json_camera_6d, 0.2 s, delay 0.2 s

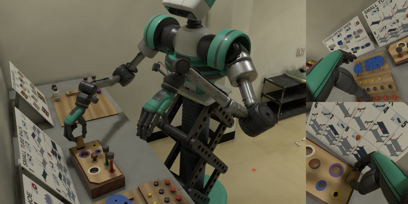R -326 156 1287, 18 91 37, -81 35 -47, 25, tips 16 27 124, 24 65 125, 6 69 125, -10 43 56, -22 41 51. L 2 85 983, 1 89 46, 76 -31 57, 96, tips 15 12 123, 21 -106 124, 4 -106 125, -13 -107 122, -28 -104 102. Base. Camera 844, -1 -89 -46
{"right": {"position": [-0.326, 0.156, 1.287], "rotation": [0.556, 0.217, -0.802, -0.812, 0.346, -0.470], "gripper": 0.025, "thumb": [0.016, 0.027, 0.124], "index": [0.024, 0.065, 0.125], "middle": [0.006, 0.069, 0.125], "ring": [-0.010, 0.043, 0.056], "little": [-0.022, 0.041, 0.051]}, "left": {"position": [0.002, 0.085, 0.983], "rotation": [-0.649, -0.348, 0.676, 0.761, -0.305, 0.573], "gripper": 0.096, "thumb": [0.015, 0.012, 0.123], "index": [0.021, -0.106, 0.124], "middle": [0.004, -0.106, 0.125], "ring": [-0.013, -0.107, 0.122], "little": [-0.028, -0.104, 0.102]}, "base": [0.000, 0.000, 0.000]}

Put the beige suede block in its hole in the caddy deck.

{"right": {"position": [-0.334, 0.162, 1.291], "rotation": [0.547, 0.197, -0.814, -0.814, 0.350, -0.463], "gripper": 0.011, "thumb": [0.016, 0.039, 0.121], "index": [0.023, 0.062, 0.124], "middle": [0.006, 0.061, 0.122], "ring": [-0.010, 0.043, 0.056], "little": [-0.021, 0.041, 0.052]}, "left": {"position": [0.002, 0.085, 0.983], "rotation": [-0.649, -0.348, 0.677, 0.761, -0.305, 0.573], "gripper": 0.096, "thumb": [0.015, 0.012, 0.123], "index": [0.021, -0.106, 0.124], "middle": [0.004, -0.106, 0.125], "ring": [-0.013, -0.107, 0.122], "little": [-0.028, -0.104, 0.102]}, "base": [0.000, 0.000, 0.000]}
